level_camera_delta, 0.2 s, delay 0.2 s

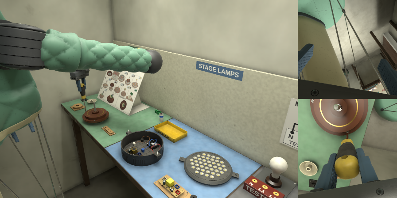R -432 474 1249, 1 100 -1, -45 0 -89, 31. L -746 687 1053, 48 74 -47, 86 -50 9, 110. Base. Camera 679, -1 41 91, 100 2 0

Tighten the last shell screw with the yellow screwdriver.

R500502500500606500491 L500500500 B500500500
